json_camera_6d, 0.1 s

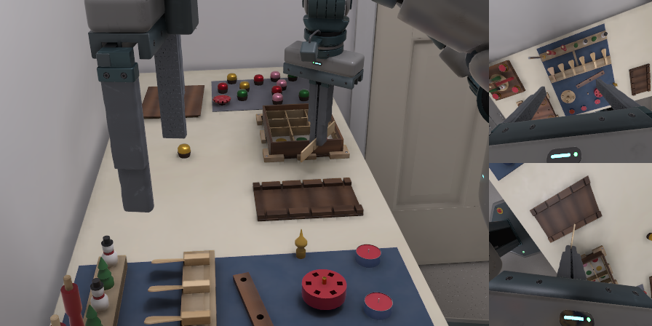R 135 -48 1082, 1 85 53, -85 -28 45, 2. L -81 -5 557, 3 88 48, 12 -48 87, 128. Base. Camera 563, -3 -88 -48
{"right": {"position": [0.135, -0.048, 1.082], "rotation": [-0.533, 0.455, -0.713, -0.846, -0.278, 0.455], "gripper": 0.002}, "left": {"position": [-0.081, -0.005, 0.557], "rotation": [-0.993, -0.031, 0.115, 0.116, -0.480, 0.869], "gripper": 0.128}, "base": [0.000, 0.000, 0.000]}

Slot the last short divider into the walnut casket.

{"right": {"position": [0.129, -0.071, 1.122], "rotation": [-0.800, 0.349, -0.488, -0.600, -0.442, 0.667], "gripper": 0.000}, "left": {"position": [-0.081, -0.005, 0.557], "rotation": [-0.993, -0.032, 0.114, 0.116, -0.479, 0.870], "gripper": 0.128}, "base": [0.000, 0.000, 0.000]}
